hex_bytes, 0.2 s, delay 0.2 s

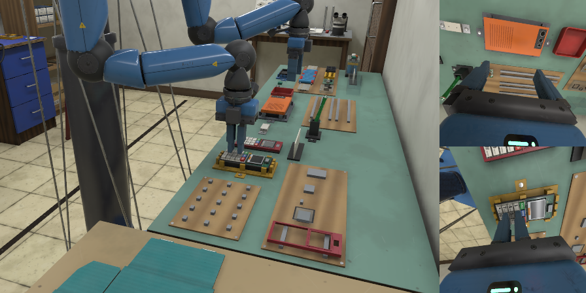R 47 393 843, 0 100 0, 95 0 -30, 14. L 257 304 1243, 0 100 0, 36 0 93, 94. Base. Camera 440, 1 42 91, 100 -2 0

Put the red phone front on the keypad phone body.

61B92980A809803539492800800800800800800000800800800
